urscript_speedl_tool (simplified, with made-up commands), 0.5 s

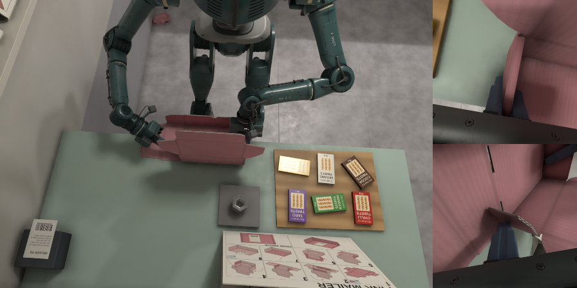R -159 1029 400, 74 57 -36, 61 -79 1, 0. L 103 1037 409, -1 89 -45, -100 2 7, 9. Base. Camera 1063, 0 93 38, 100 0 0

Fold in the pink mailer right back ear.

right: speedl(in_tool([-0.001, 0.088, 0.110, 0.64, -0.24, -0.51]), a=5)
right: rq_move(254)
left: speedl(in_tool([0.000, 0.000, 0.000, 0.00, 0.00, 0.00]), a=5)
left: rq_move(254)
set_base([0.000, 0.000, 0.000])
